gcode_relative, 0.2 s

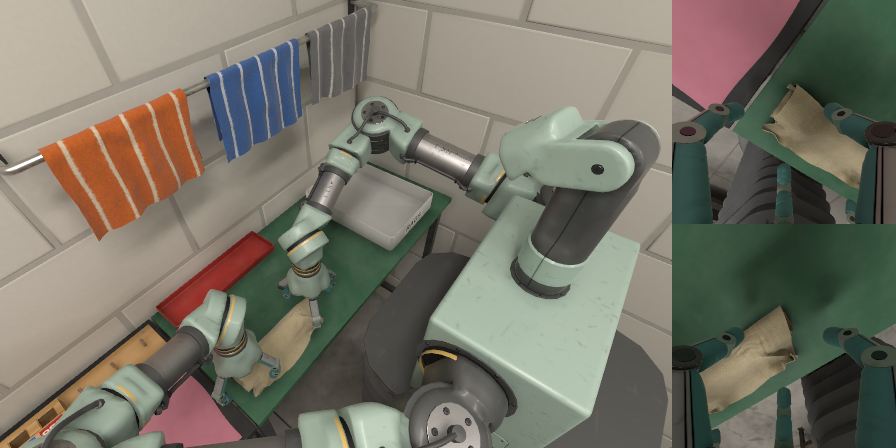R 402 49 879, 5 -3 -100, -92 -39 -3, 95, tips 0 -56 147, 48 28 147, -48 28 147. L 398 260 880, 5 0 -100, 93 -36 5, 96, tips 0 56 147, 48 -28 147, -48 -28 147. Base. Camera 49 362 1625, 45 -53 -72, -78 -62 -3

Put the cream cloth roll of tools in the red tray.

T1 G91 G1 X2.9 Y0.3 Z0.2 A-0.3 B0.6 C1.9 S95.1
T2 G91 G1 X3.1 Y-0.3 Z0.0 A1.1 B1.2 C-2.0 S96.2
